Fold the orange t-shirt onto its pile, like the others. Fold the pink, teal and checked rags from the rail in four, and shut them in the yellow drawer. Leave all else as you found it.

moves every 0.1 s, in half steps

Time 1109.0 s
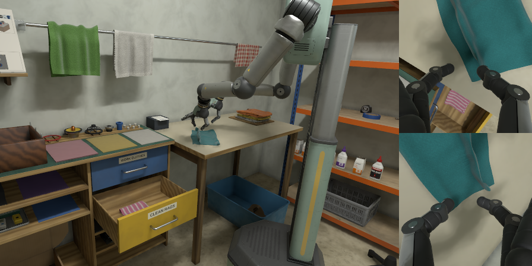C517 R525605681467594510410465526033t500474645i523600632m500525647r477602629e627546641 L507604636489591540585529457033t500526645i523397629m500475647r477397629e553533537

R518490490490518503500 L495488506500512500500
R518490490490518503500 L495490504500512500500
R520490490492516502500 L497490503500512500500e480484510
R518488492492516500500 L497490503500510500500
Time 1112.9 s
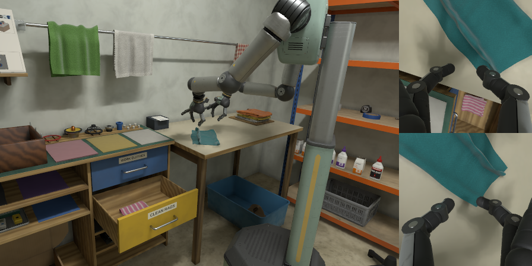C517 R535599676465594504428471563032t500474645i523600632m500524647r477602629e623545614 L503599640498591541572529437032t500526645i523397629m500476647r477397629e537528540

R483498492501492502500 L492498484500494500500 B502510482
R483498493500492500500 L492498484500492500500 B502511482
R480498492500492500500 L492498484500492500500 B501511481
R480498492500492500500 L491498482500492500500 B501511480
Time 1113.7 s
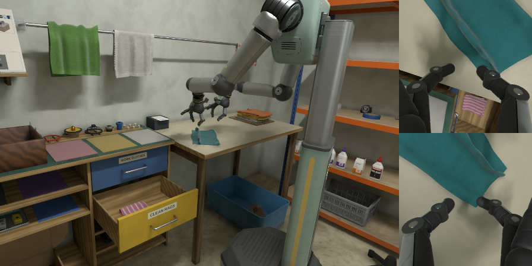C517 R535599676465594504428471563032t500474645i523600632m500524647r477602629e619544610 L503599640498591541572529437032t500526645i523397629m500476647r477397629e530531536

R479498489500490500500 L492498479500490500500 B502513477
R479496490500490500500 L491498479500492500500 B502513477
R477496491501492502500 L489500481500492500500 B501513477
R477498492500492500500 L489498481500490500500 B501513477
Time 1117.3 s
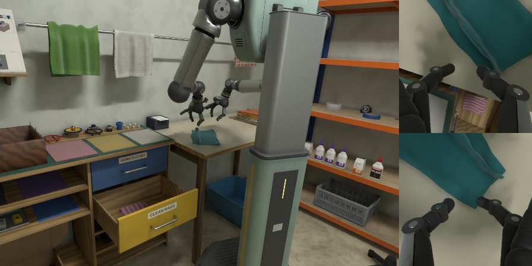C517 R534599675466594504428471563032t500474645i523600632m500524647r477602629e597534596 L502598639498591541573530438032t500526645i523397629m500476647r477397629e484540530

R484498492501492503500 L494498483500494500500 B501510482
R484498492500494500500 L495498485500494500500 B501510483
R484498492500494500500 L492500487500494500500 B502509484
R485498493500494500500 L491498489500494500500 B501508485
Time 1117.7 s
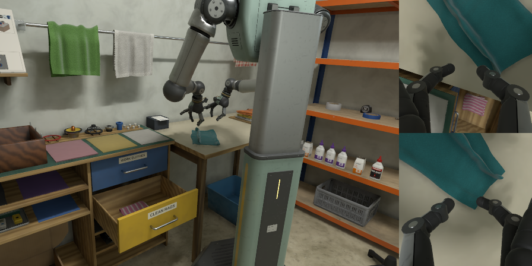C517 R534599675465594504428470562032t500474645i523600632m500524647r477602629e595533595 L502599639498591541572529437032t500526645i523397629m500476647r477397629e479539531

R489498496500494500500 L495498488500494500500 B501508486
R489496494500494500500 L498498487500494500500 B501508486
R490496493500494500500 L498498487500494500500 B501508487
R489498495500496500500 L495498490 B501507488
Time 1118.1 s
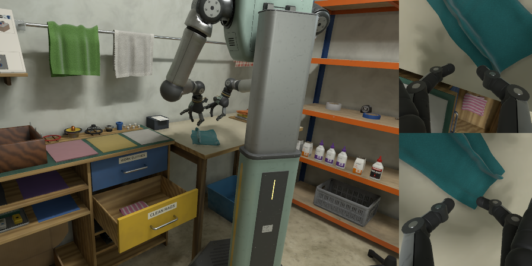C517 R534599675465594504427471562032t500474645i523600632m500524647r477602629e593532594 L502598639499591541573529438032t500526645i523397629m500476647r477397629e475539532

R489498495500496500500 L494498490501496502500 B501506488
R491498495500496500500 L496498491501496502500 B501506489
R495498497500496500500 L498498491500496500500 B500506490
R495498495500496500500 L498498491500496500500 B500505491
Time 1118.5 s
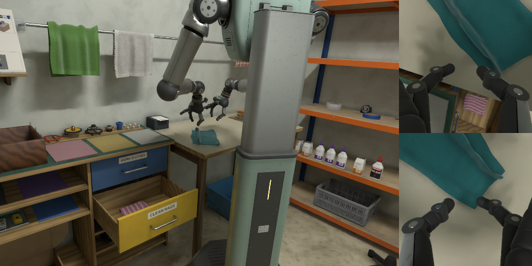C517 R534599675465594504428471562032t500474645i523600632m500524647r477602629e592531594 L502598639498591541572530437032t500526645i523397629m500476647r477397629e472539533

R493498494 L498498491500496500500 B501504492
R495498495500498502500 L499498494 B501504493
R497498497500496502500 L499498496500498500500 B500504494
R497498497 L499498496500498500500 B500503495
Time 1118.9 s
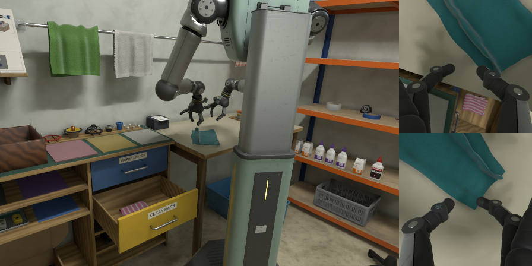C517 R534599675465594503428470562032t500474645i523600632m500524647r477602629e591531594 L502598639498591541572530437032t500526645i523397629m500476647r477397629e470539534

R497498497 L499498494500498500500 B500502495
R497498495 L501498494500498500500 B500502496
R500498498502498500500 B500502497
R500498498
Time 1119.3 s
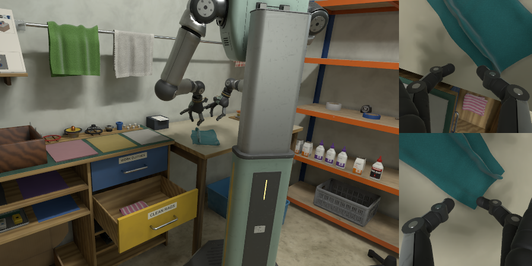C517 R534599675465593504428470562032t500474645i523600632m500524647r477602629e591531593 L502598639498591541572529438032t500526645i523397629m500476647r477397629e469539534

R500498498 L500500498
hold
hold
hold
R502504498 L502504498
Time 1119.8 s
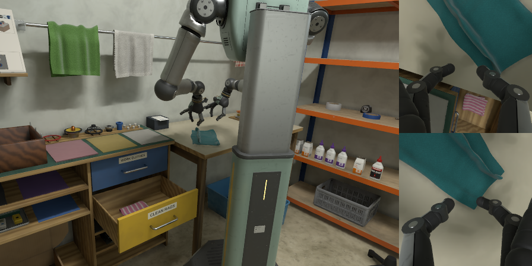C517 R534599675465593504428470562032t500474645i523600632m500524647r477602629e591531593 L502599639498591541572529437032t500526645i523397629m500476647r477397629e469539534

R502516498e501516506 L502518498e501518504
R502532498e499534504 L500532498e502538502
R502546498e499542504 L500544498e502546502
R500550498e501540506 L502548500e499542504
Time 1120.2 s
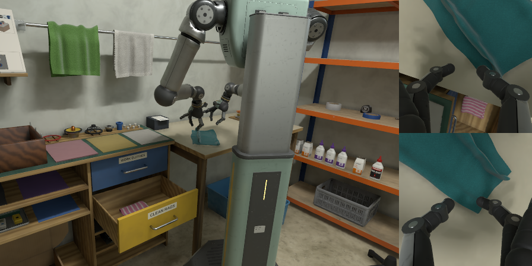C517 R534608675465593504428470562032t500474645i523600632m500524647r477602629e591537594 L502607639498591541572529437032t500526645i523397629m500476647r477397629e469545534

R502546498e501540506 L500546498e499542504
R502534498e499540504 L500536498e502542502
R502520498e498536502 L502522498e506540501
hold
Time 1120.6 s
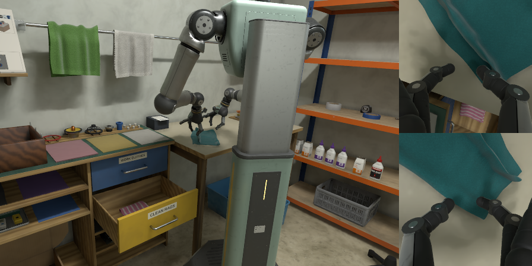C517 R534615675465594504428470562032t500474645i523600632m500524647r477602629e591546594 L502614639498591541572529437032t500526645i523397629m500476647r477397629e469554534

hold
L502498498
hold
hold
hold
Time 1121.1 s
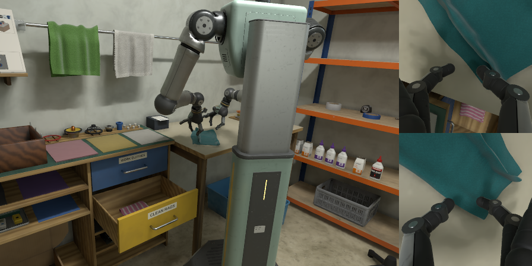C517 R534615675465593504428470562032t500474645i523600632m500524647r477602629e591546594 L502614639498591541572529437032t500526645i523397629m500476647r477397629e469555534

Re513494517
R500498498e523492527
Re524488532
Re524486534
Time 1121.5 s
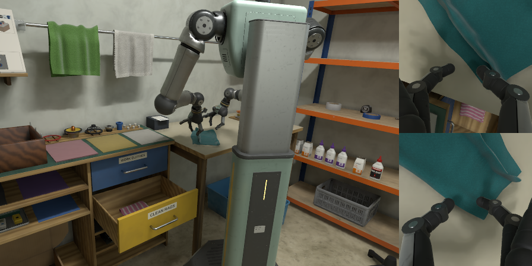C517 R533615675465594505428470562032t500474645i523600632m500524647r477602629e595545597 L502614639498591541572529437032t500526645i523397629m500476647r477397629e469554534

R503498496e521488527 L500500500500502500500
R504498493498506502500e512498509 L499500506500506500500
R501498484498510502500 L497498514498510500500
R502500480496514501500 L498498518498514498500
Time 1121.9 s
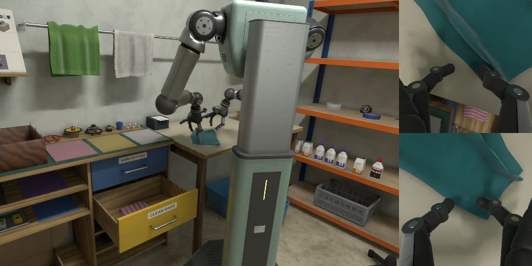C517 R534615673465593505431470566032t500474645i523600632m500524647r477602629e598545599 L502614641501592540569529433032t500526645i523397629m500476647r477397629e470555536

R501498478496516501500 L497498522498516498500
R501498478496518501500 L495498523496518497500
R502498480496518501500 L496498522496518497500
R502500480496518501500 L496498522498518498500
